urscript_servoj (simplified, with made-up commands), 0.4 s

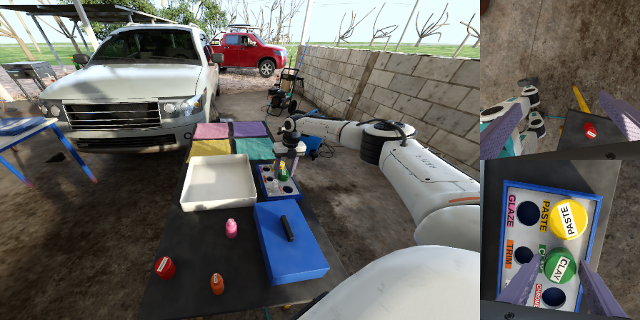R joints 83 51 -100 50 97 -76 21, 548 -499 53, 0 0 -100, -38 -92 0, 62. L joints 112 72 -76 121 116 -116 -35, 320 320 338, 0 0 -100, 100 0 0, 128. Torso joints 388. Base. Head -29 37. Camera 146 -42 571, 70 -38 -61, -48 -88 0
right: servoj([1.4538, 0.8900, -1.7494, 0.8650, 1.6920, -1.3226, 0.3602])
right: rq_move(131)
left: servoj([1.9551, 1.2581, -1.3280, 2.1079, 2.0192, -2.0162, -0.6058])
left: rq_move(0)
set_torso([0.388])
set_base([0.000, 0.000, 0.0000])
set_head([-0.5000, 0.6498])

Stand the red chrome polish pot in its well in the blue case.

right: servoj([1.5553, 0.9528, -1.7240, 0.9899, 1.6556, -1.4305, 0.4265])
left: servoj([1.9552, 1.2589, -1.3278, 2.1086, 2.0194, -2.0161, -0.6059])
set_head([-0.4991, 0.6521])
